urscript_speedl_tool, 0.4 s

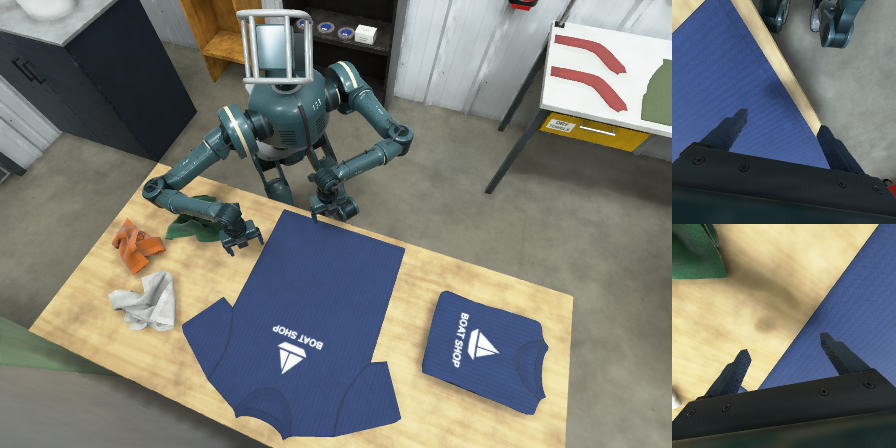R -342 1059 474, 0 100 -4, 92 1 40, 97. L -51 1024 579, 0 100 0, 92 0 40, 97. Base. Camera 1936, -2 88 47, 100 3 0

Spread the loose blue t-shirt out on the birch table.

speedl(in_tool([-0.146, -0.045, -0.025, 0.11, -0.18, 0.50]), a=5) # right
rq_move(58) # right
speedl(in_tool([0.042, -0.054, 0.043, 0.00, 0.00, 0.52]), a=5) # left
rq_move(58) # left
set_base([0.000, 0.000, 0.000])
